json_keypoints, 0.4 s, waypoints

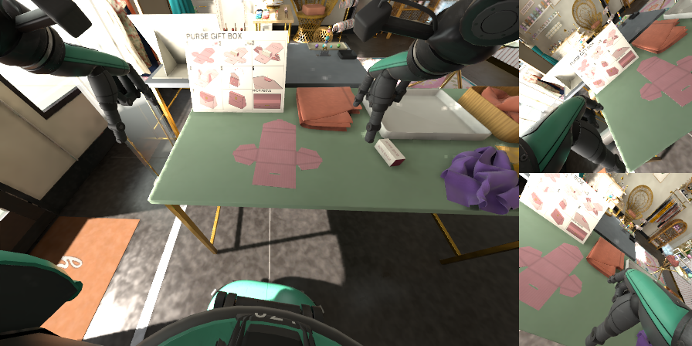R 472 -157 1052, 0 0 -100, 100 0 0, 72, tips 15 -12 123, 15 106 124, 6 44 75, -10 40 66, -21 39 60. L 404 289 1069, 0 0 -100, -100 0 0, 72, tips 15 12 123, 15 -105 124, 6 -43 76, -10 -39 72, -22 -38 65. Base. Camera 142 11 1269, 60 9 -80, 13 -99 -2
{"right": {"points": [471.8, -157.0, 1171.7, 425.8, -156.9, 1051.8, 517.6, -157.0, 1051.7], "thumb": [15.1, -12.3, 123.0], "index": [15.4, 105.5, 123.8], "middle": [5.8, 43.5, 74.7], "ring": [-9.6, 40.1, 65.7], "little": [-21.2, 38.8, 59.8]}, "left": {"points": [404.2, 288.9, 1189.4, 358.4, 288.9, 1069.4, 449.9, 288.9, 1069.4], "thumb": [15.2, 12.2, 123.0], "index": [15.4, -105.1, 123.9], "middle": [6.2, -43.5, 75.6], "ring": [-10.1, -39.4, 71.7], "little": [-21.6, -38.0, 64.9]}, "base": [0.0, 0.0, 0.000]}

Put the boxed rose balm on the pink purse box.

{"right": {"points": [484.2, -180.2, 1156.3, 447.6, -173.5, 1035.9, 524.5, -182.4, 1036.9], "thumb": [15.2, -0.9, 124.1], "index": [15.4, 93.9, 124.9], "middle": [5.7, 43.3, 74.9], "ring": [-9.7, 40.2, 65.6], "little": [-20.7, 38.8, 59.6]}, "left": {"points": [424.0, 270.1, 1170.0, 381.4, 266.9, 1049.9, 467.4, 267.0, 1050.2], "thumb": [15.2, 7.8, 124.1], "index": [15.4, -102.5, 124.8], "middle": [6.3, -43.2, 74.8], "ring": [-9.9, -39.9, 67.4], "little": [-20.6, -39.0, 59.9]}, "base": [0.1, 0.3, 0.000]}
